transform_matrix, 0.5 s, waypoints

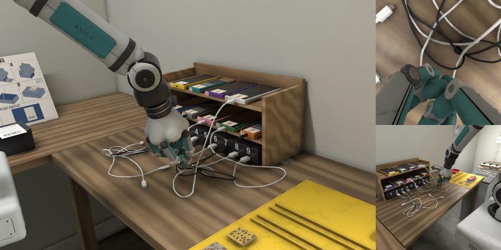R 531 -61 66, 30 8 -95, -9 -99 -11, 6, tips 0 -10 147, -21 7 90, 6 8 147, 13 1 114, 9 -9 115. Base. Camera 165 -793 459, 45 83 -34, 86 -50 -7
matrix: 0.951 -0.087 0.295 0.531 -0.114 -0.991 0.075 -0.061 0.286 -0.105 -0.952 0.066; gripper: 0.006; thumb: 0.000 -0.010 0.147; index: -0.021 0.007 0.090; middle: 0.006 0.008 0.147; ring: 0.013 0.001 0.114; little: 0.009 -0.009 0.115
base: 0.000 0.000 0.000

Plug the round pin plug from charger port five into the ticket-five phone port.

matrix: 0.940 -0.084 0.330 0.545 -0.104 -0.994 0.043 -0.061 0.325 -0.075 -0.943 0.043; gripper: 0.008; thumb: 0.000 -0.008 0.146; index: -0.020 0.007 0.094; ring: 0.011 -0.014 0.099; little: 0.015 0.005 0.100
